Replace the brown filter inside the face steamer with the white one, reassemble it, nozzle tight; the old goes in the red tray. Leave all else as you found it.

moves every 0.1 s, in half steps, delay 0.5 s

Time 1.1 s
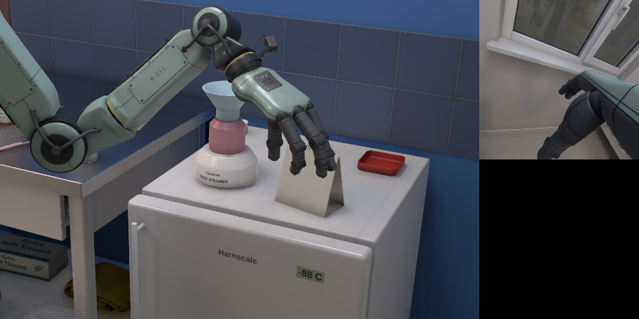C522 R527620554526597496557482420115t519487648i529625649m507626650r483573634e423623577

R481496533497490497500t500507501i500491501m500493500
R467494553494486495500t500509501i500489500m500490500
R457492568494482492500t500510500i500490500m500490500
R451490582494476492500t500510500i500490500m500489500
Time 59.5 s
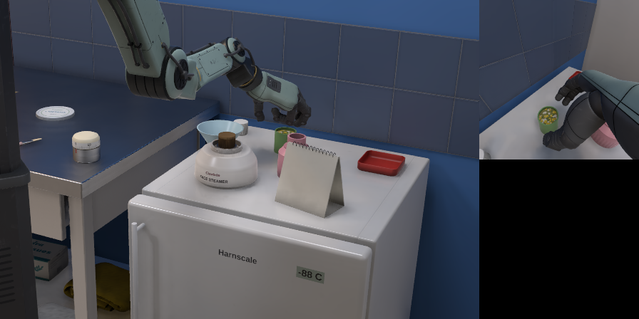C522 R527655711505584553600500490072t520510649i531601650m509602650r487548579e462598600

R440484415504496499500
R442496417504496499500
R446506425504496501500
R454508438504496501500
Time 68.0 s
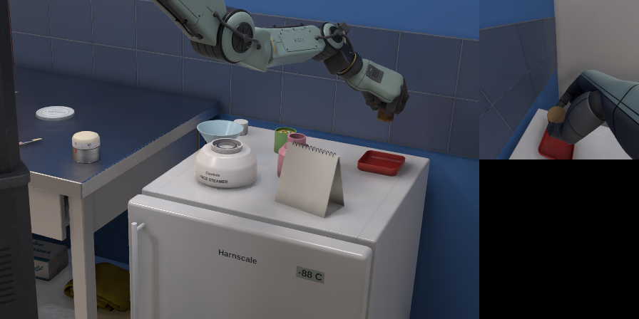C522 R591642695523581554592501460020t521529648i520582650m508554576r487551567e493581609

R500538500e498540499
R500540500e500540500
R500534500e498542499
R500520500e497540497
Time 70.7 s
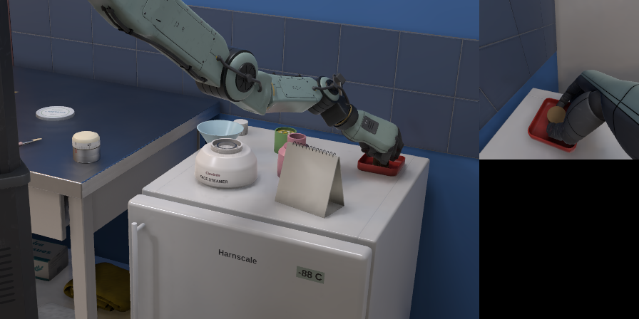C522 R591672695524580555592500460022t521528649i520583650m508554576r487551567e495600612

R447458530498486499500i500508500m500498509r500499507
R433454540498484499500i500504500m500500507r500499507
R427450547498482499500m500501506r500499506
R422456549498480501500r500499504
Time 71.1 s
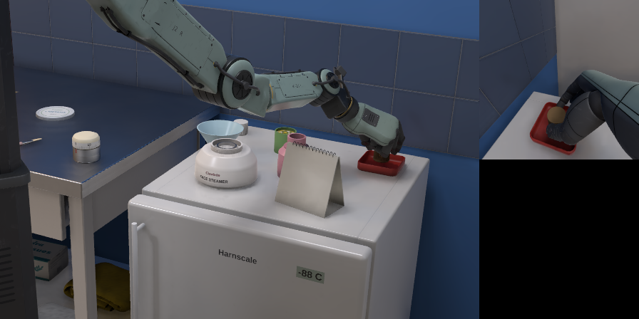C522 R590666695523581554592501460024t521526649i520585650m508554576r487551567e493603610

R418468550498480501500
R415486551496480501500m500500501r500500501
R415500553496480501500
R415512553498480501500
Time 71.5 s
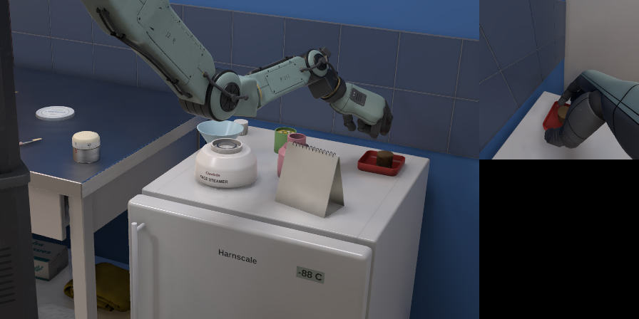C522 R580655702519581555595499469037t520517649i520595650m508552585r487550575e486609608

R415522551498480501500
R415528551498480499500
R417528552498480499500
R417530552498482501500
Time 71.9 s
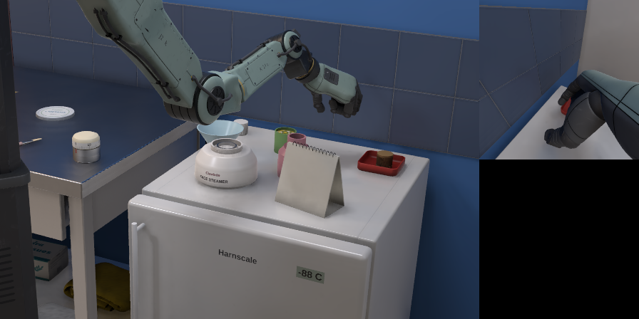C522 R561648713510583555599499483039t520516649i520595650m508553589r487549579e479611610

R415528551498482501500
R415528551498480501500
R418528550498480501500
R423526547498482501500
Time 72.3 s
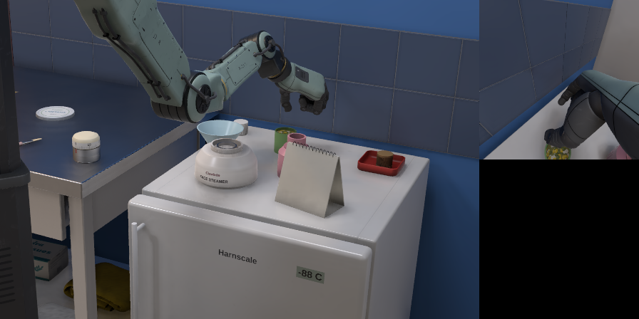C522 R542653724502584554600499498039t520516649i520595650m508553589r487549579e472612613

R431522541498484499500
R449518530498488499500
R466510521
R484504510499496502500
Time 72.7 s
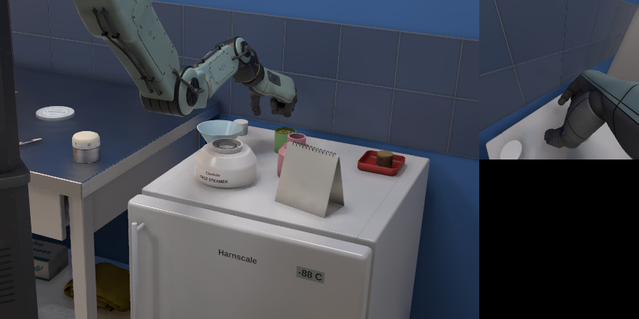C522 R523659736494585552599499512039t520516649i520595650m508553589r487549579e467610618

hold
R502500499
hold
R499502502t500502500i500498500
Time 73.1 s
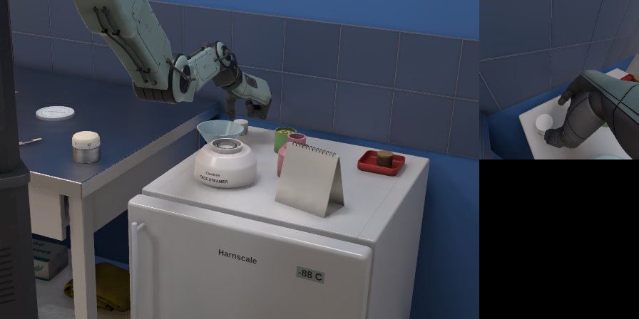C522 R507664745489587549597499524039t520516649i520595650m508553589r487549579e463605624

R500514508t500501500i500499500
R499528516t500506500i500494500m500500499r500500499
R499532516t500501500i500499500m500500501r500500501
R498528514t500501500i500498500m500500501
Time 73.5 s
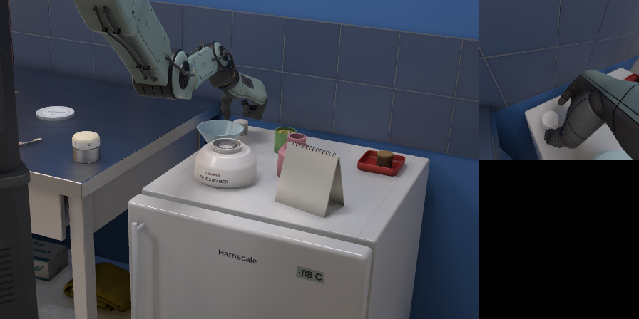C522 R505665746487587548597500526039t520516649i520595650m508553589r487549579e462604625

R498518508t500501500r500500501
R499506502
hold
hold
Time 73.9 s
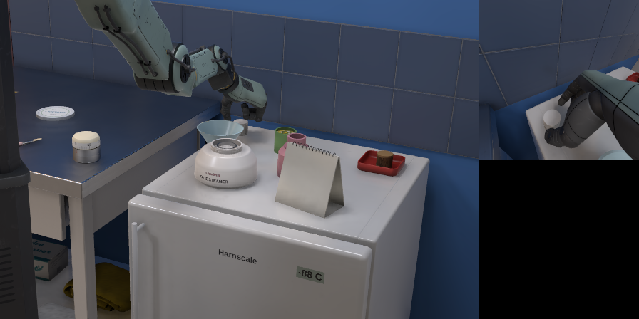C522 R505668748487587548597500526036t520518649i520593650m508553589r487549579e463600628

R500500500502502501500i500499500
Rt500504500i500495500
Rt500505500i500495500
Ri500494500
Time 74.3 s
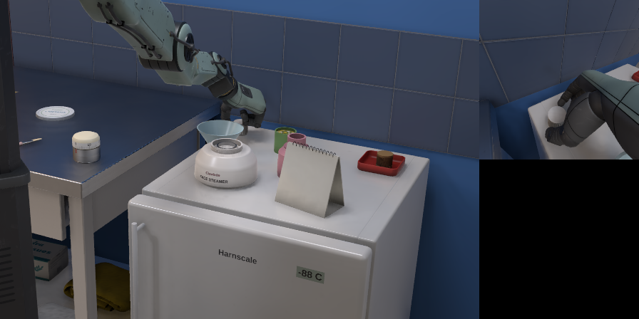C522 R505673750487587548597500526033t520520649i520591650m508553590r487549580e464592634

Rt499504500i500494500
Rt499504500i500494500
Rt500504500i501494500
R501496498i501495499m500500499r500500499
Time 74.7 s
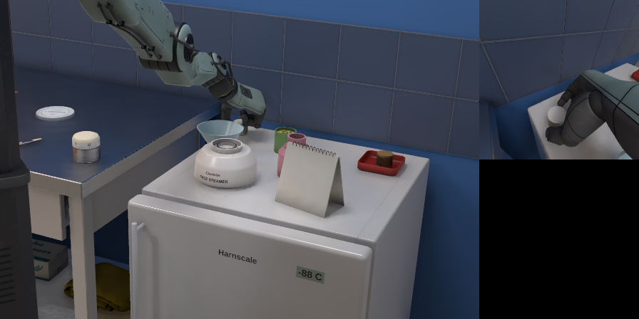C522 R505673750487586549597500525031t520522649i520590650m508553590r487549580e464593634

R501484498t501512497i502487496m500500496r500500497
R500470500t502521495i503480494r500500496
R500464500t502523494i503479494m500500496r500500496
R498470499t502524494i503478494m500500496r500500497
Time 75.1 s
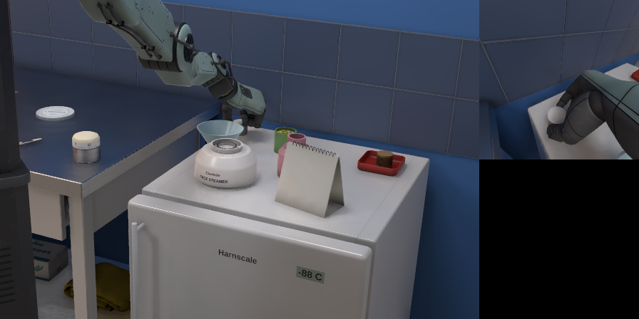C522 R505673750487586549597500525022t519526649i520583650m508553590r487549580e464593634

R500482500m500500496r500500497
Rm500500496r500500497
R500500500t503523494m500500496r500501497
Rm500500496r500501497
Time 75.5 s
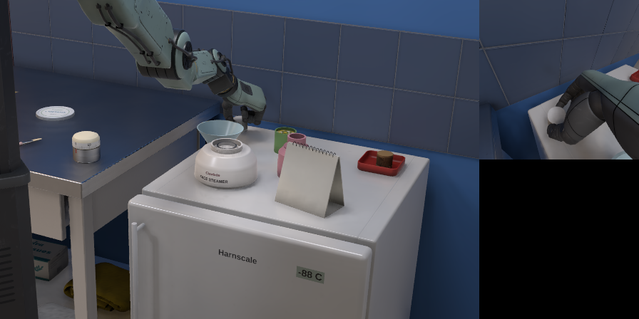C522 R505669750487586549597500525020t519527649i521581650m508553587r487549577e463597631

hold
R500490500m500501497r500501497e500490500
R500476500e500476500
R500462500e500464500
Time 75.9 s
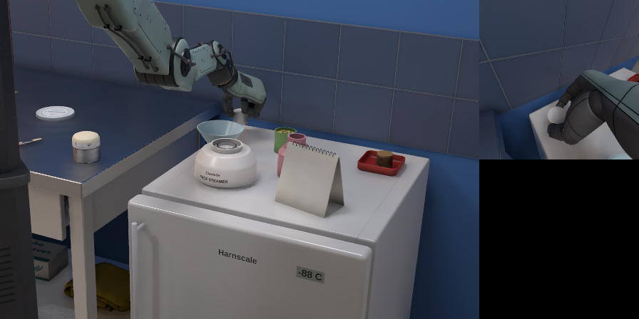C522 R505665750487586549597500525020t519528648i521581650m508553582r487549573e463599629

R501452498r500501499e499462498
R501448498e499462496
R501452498e501460498
R500458500e500458500
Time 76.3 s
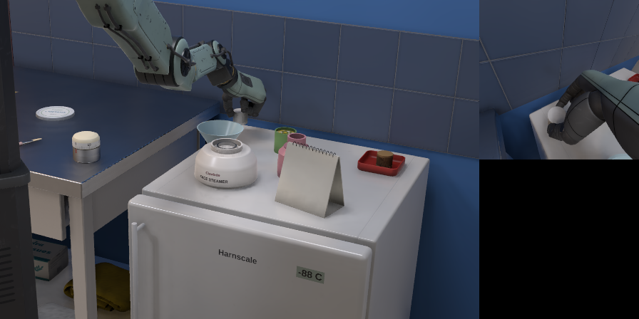C522 R505664750487586549597500525020t520528648i521581650m508553577r487550570e463598629

R500460500e500458500
R500460500e500458500
R500458500e500458500
R500464500e501456502
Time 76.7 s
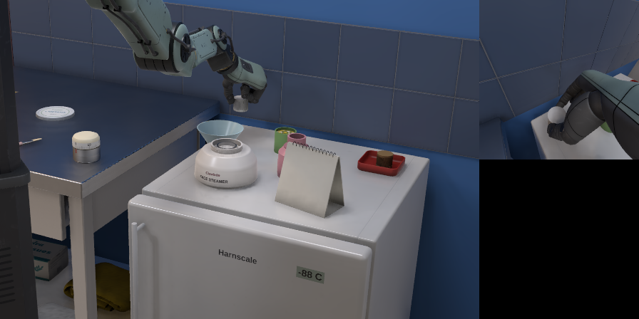C522 R505654750487586549597500525020t520528648i521581650m508554576r487551568e462591629

R500478500e501460504
hold
hold
hold
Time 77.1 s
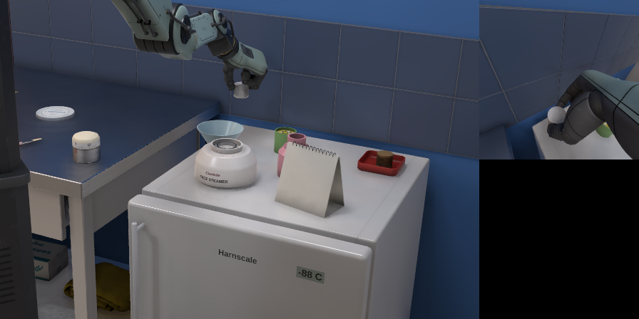C522 R505645750487586549597500525020t520528648i521581650m508554576r487551568e462581629

hold
hold
R498502480
R495504461500502500500
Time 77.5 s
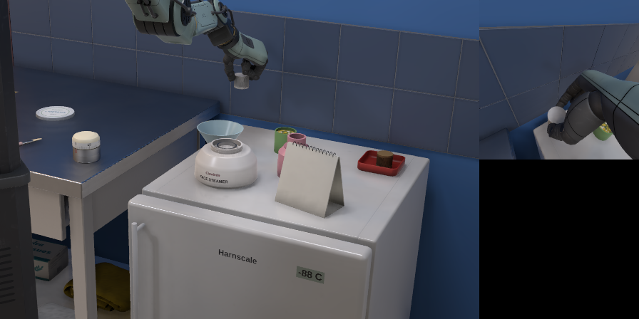C522 R505640750487586549597500525020t520528648i521581650m508554576r487551568e463573629

R494504444499506502500
R493502435499508502500
R492506422499508504500
R491506414499508504500
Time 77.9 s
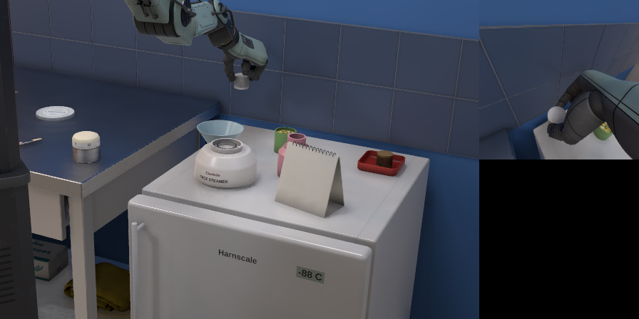C522 R505640750487586549597500525020t520528648i521581650m508554576r487551568e463574629

R491508407499510504500
R490508403499510504500
R489508400499510504500
R489510398499510504500
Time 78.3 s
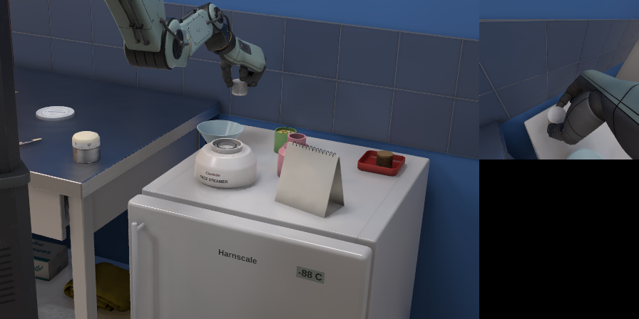C522 R503641737489586549598501521020t520528648i521581650m508554576r487551568e460587617

R489510398499510504500
R489510398499510504500
R489510398499510504500
R491508401499510504500
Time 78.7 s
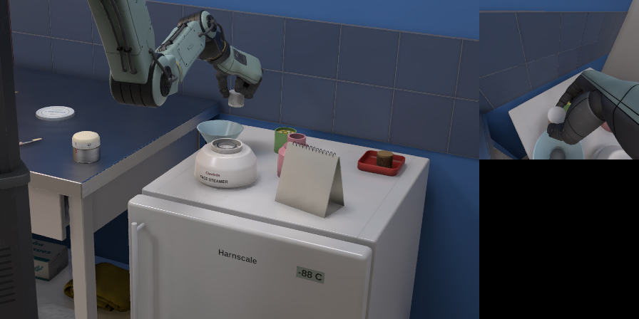C522 R501642716490586550599504513020t520528648i521581650m508554576r487551568e455600599

R490508409499510504500
R492508424497508503500t504523494
R496512446497506503500
R499520470
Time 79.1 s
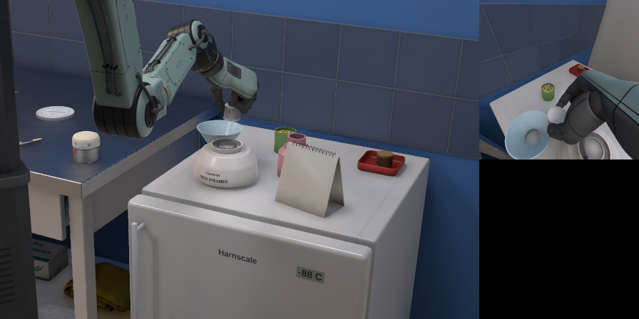C522 R499644693491586551600507506020t520528648i521581650m508554576r487551568e451609580

R500520487
hold
hold
hold
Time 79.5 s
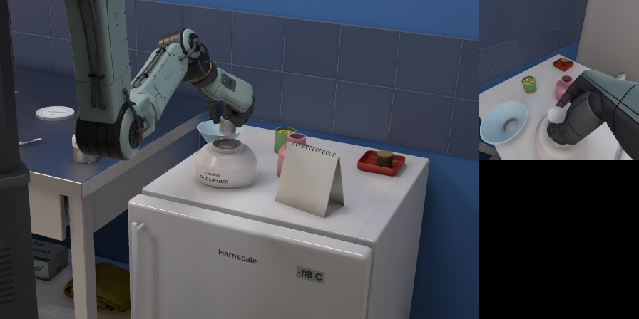C522 R497646675493586550600509499020t520528648i521581650m508554576r487551568e446612563

hold
R498502499
R498506499
R496510501502500501500
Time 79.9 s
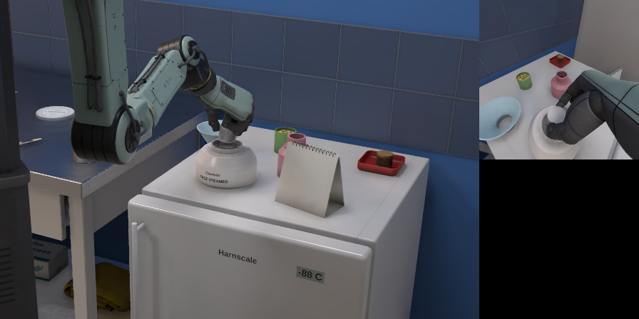C522 R497649672492586550599510498020t521528648i521581650m508554576r487551568e445613559

R496510501
R498510499
R502510499
R504508499t501523494
R506506500
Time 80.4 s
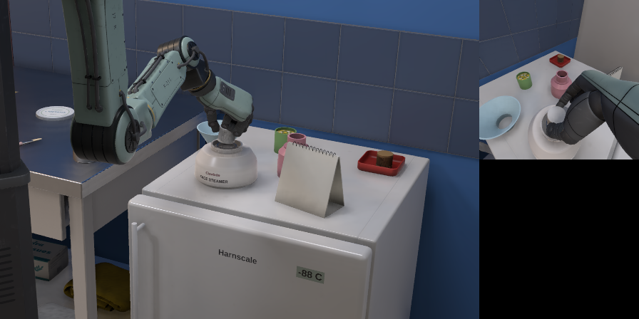C522 R496650672492586550599510498020t521528648i521581650m508554576r487551568e445613559

R502504499500502494500
R498504499500502487500
R494506500500500487500
R494510500500500487500
